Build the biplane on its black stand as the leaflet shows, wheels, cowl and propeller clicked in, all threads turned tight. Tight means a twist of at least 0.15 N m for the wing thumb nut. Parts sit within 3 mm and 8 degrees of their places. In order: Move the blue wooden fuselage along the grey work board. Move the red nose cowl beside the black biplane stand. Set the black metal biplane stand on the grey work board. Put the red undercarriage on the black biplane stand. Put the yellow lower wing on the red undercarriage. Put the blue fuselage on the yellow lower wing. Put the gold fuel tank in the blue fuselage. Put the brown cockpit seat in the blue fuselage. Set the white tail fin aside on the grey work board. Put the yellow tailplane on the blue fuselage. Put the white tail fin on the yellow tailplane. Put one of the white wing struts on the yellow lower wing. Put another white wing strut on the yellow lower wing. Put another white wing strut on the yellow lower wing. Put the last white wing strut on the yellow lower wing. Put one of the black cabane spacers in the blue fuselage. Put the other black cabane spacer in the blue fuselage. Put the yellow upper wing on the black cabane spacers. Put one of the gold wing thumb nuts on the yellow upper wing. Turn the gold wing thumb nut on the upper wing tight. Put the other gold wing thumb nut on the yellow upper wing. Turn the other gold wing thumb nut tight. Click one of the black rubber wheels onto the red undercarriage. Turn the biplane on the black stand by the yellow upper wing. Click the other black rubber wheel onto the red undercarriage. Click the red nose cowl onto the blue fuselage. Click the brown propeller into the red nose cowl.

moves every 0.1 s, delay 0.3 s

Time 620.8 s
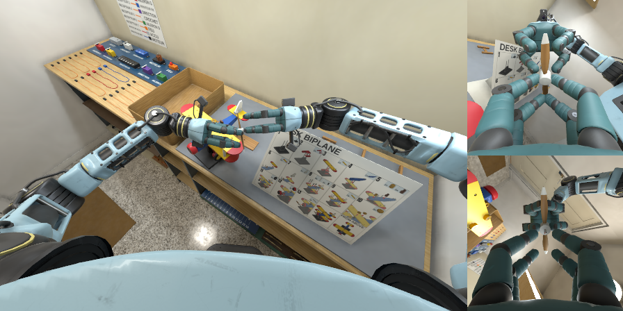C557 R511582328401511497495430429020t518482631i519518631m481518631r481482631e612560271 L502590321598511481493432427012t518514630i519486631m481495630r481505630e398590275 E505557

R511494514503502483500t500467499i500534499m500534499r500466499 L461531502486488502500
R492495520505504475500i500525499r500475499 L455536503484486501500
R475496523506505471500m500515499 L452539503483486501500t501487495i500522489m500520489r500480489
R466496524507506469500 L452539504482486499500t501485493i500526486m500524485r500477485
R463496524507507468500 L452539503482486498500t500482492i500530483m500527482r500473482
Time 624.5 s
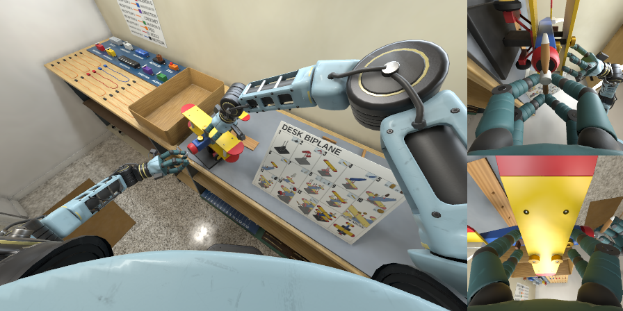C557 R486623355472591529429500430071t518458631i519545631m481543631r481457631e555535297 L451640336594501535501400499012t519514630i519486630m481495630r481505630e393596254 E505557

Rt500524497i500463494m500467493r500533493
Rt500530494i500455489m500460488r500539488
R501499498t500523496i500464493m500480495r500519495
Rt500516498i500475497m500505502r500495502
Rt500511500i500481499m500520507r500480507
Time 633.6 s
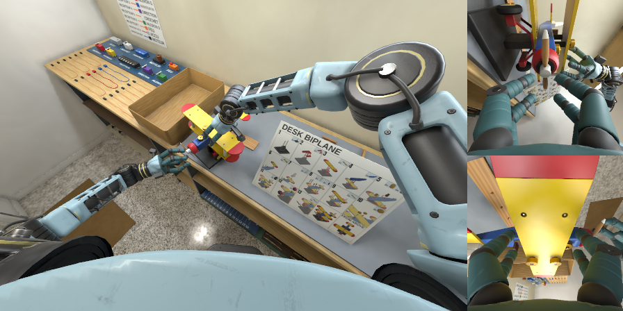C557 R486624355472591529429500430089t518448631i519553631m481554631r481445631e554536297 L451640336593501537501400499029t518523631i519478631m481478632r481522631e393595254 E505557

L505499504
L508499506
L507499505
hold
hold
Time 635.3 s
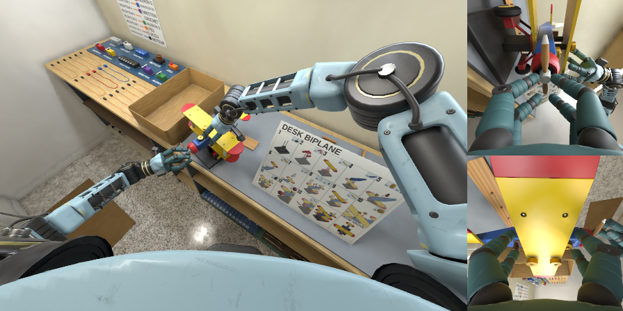C557 R486624355472591529429500430088t518448631i519552631m481552631r481448631e554536297 L453640338593501537501400499014t518515632i519484632m481490632r481512631e394596255 E505557

Lt500498499i500502499r500498499
Lt500493498i500510497m500509496r500492496
Lt500489496i500516494m500516492r500485492
Lt500491497i500514495m500513493r500487494
Lt500491497m500513494r500487494
Li500514494m500513493
Lr500486493
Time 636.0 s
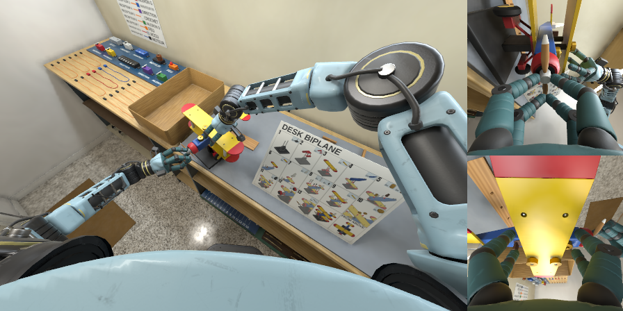C557 R486624355472591529429500430088t518448631i519552631m481552631r481448631e554536297 L453640338593501537501400499012t518514631i519486631m481496630r481507630e394596255 E505557

Lt500491496i500515494m500514493
Lt500490496
Lm500515492
Li500516493r500485492
hold
Li500517493r500484492
Lt500489496m500516491
hold
Li500518492m500517490r500483491
hold
L500499497t500488495i500519491
Lm500517490
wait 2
Lt500489496i500517493m500516492r500484492
Lt500495498i500508497m500507496r500493496
Lt500501500i500499500m500499500r500501500
Lt500503500i500497500m500497500r500503500
L500499498t500504500i500496500m500496500r500504500
Lt500510500i500490500m500485500r500513500
Lt500507500i500493500m500485500
Lt500503500i500497500r500510500
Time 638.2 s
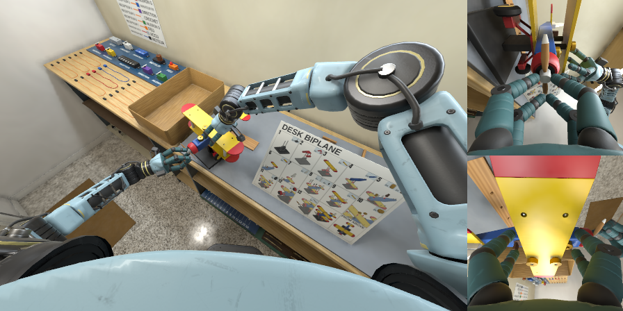C557 R486624355472591529429500430088t518448631i519552631m481552631r481448631e554536297 L452640338593501537501400499017t519516631i519483631m481494631r481509631e394596255 E505557

Lm500494500
hold
hold
hold
hold
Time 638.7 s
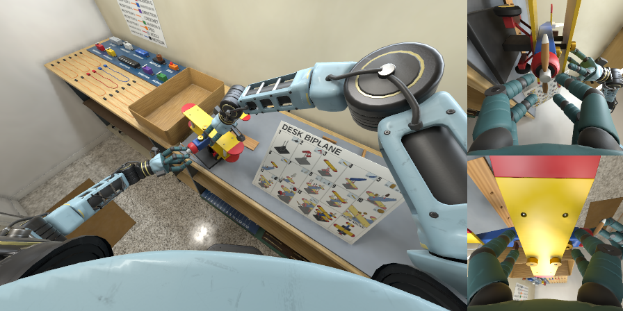C557 R486624355472591529429500430088t518448631i519552631m481552631r481448631e554536297 L452640338593501537501400499030t519523631i519477631m481479631r481521631e394596255 E505557

hold
R502485498t500507501i500495500m500496500r500505500 L491500490t500509500i500491500m500490500r500509500
R503469497 L478500480t500520500i500480500m500479500r500521500
R505448494i500495500m500496500r500505500 L458500470i500481500
R508435490t500504500i500495500m500496500r500505500 L443498467r500513500
R510432489i500495500m500496500r500505500 L439499469
R510438489500500500500m500496500 L445498474
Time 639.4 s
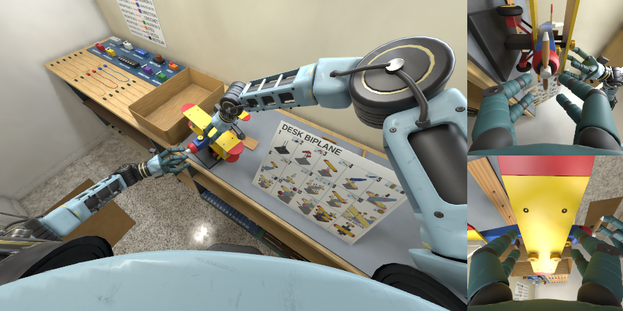C557 R486618355472591529429500430079t518454631i519549631m481549631r481452631e557530296 L447640334593501537501400499054t519536631i519466631m481466631r481534631e390594251 E505557

R509452492t500502500i500496500m500497500r500504500 L458499481
R507466494t500508500i500487500m500488500r500513500 L470499487
R505481496t501500500i500499500m500498500r500500501 L483499492
Rt500498500i500503500r500497500
hold
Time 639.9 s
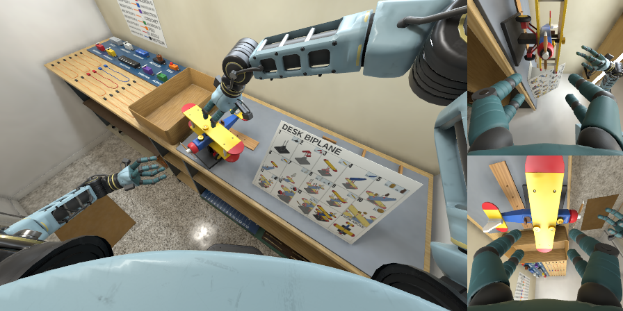C557 R490593352472591530429501430070t518457631i519543631m481545631r481457631e564518292 L426640324593501537501400499069t519543631i519458631m481458631r481543631e386588247 E505557

Ri500503500
hold
hold
hold
hold
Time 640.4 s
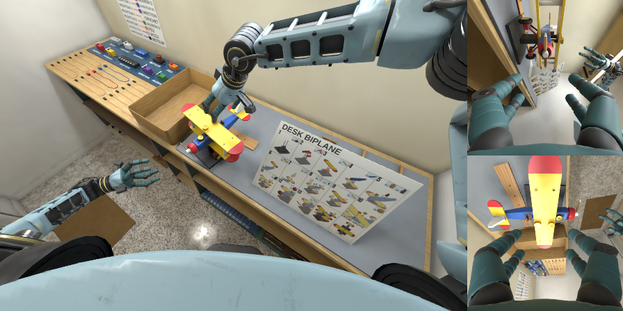C557 R490589351472591529429501430069t518457631i519543631m481542631r481457631e565516290 L421640322593501537501400499069t519543631i519457631m481458631r481543631e385588247 E505557

hold
hold
L501499499500499500500
hold
hold
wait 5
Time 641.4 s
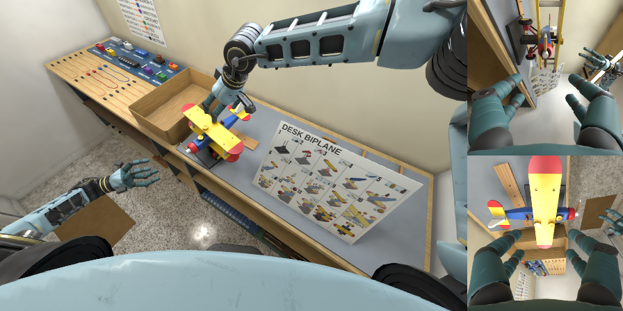C557 R490589351472591529429501430069t518457631i519543631m481542631r481457631e565516290 L421640322593501538501400499069t519543631i519457631m481458631r481543631e385588247 E505557

hold
hold
hold
hold
hold
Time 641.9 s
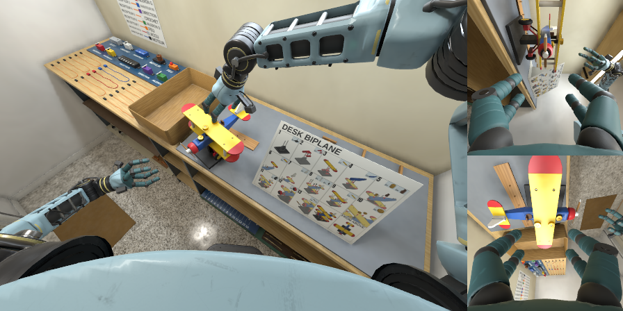C557 R490589351472591529429501430069t518457631i519543631m481542631r481457631e565516290 L421640322593501538501400499069t519543631i519457631m481458631r481543631e385588247 E505557

done
